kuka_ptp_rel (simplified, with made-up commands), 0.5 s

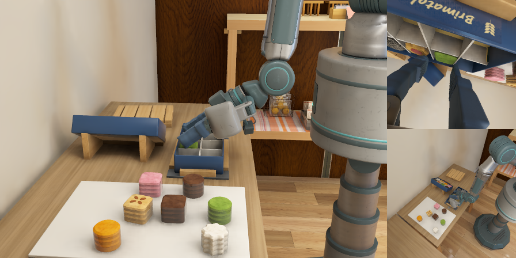R joints -66 55 117 52 -48 -7, 397 473 64, 75 26 -61, -32 95 0, 50. Torso joints 307. Base. Camera 39 1263 416, 37 -86 -35, -92 -39 0

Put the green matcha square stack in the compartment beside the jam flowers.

PTP_REL {A1 -1.02, A2 -3.57, A3 0.83, A4 0.58, A5 2.15, A6 -2.96}
